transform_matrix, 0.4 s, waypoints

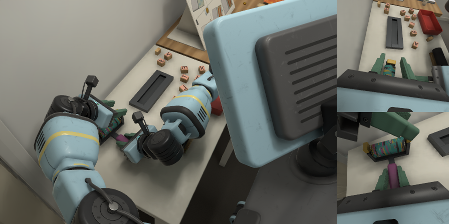R 598 30 17, 77 -8 -64, -10 -99 0, 26. L 660 -24 82, -7 -77 -64, -100 9 -1, 42. Base. Camera 289 324 705, 29 -54 -79, -85 -52 5
right matrix: 0.636 -0.100 0.765 0.598 -0.066 -0.995 -0.076 0.030 0.769 -0.002 -0.639 0.017; gripper: 0.026
left matrix: -0.066 -0.995 -0.068 0.660 -0.633 0.095 -0.768 -0.024 0.771 -0.008 -0.637 0.082; gripper: 0.042
base: 0.000 0.000 0.000

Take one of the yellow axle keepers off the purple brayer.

right matrix: 0.636 -0.100 0.765 0.598 -0.066 -0.995 -0.075 0.030 0.769 -0.003 -0.639 0.017; gripper: 0.000
left matrix: -0.066 -0.996 -0.067 0.660 -0.632 0.094 -0.769 -0.027 0.772 -0.009 -0.636 0.065
